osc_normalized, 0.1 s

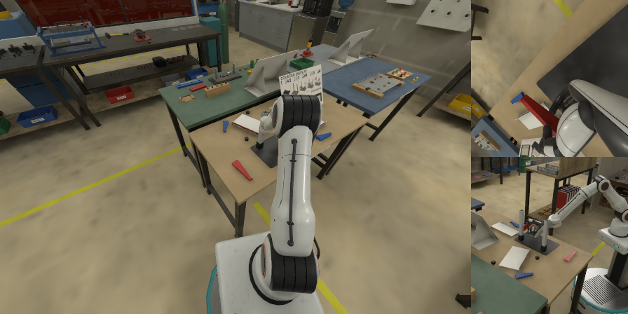R 719 -386 110, 53 -85 -3, -14 -5 -99, 15, tips 24 40 154, 25 89 157, 9 64 89, -14 61 79, -32 59 72. Base. Head -11 49. Camera 18 140 756, 64 -13 -76, -20 -98 0

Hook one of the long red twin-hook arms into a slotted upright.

[-0.004, 0.001, -0.013, 0.000, 0.000, 0.000, 1.00, 0.000, 0.000, 0.000, 0.000, 0.000, 0.000, 0.000, 0.000, 0.000, 0.000, 0.000, 0.000, 0.000, 0.000, 0.000, 0.000, 0.000, 0.000, 0.000, 0.000]
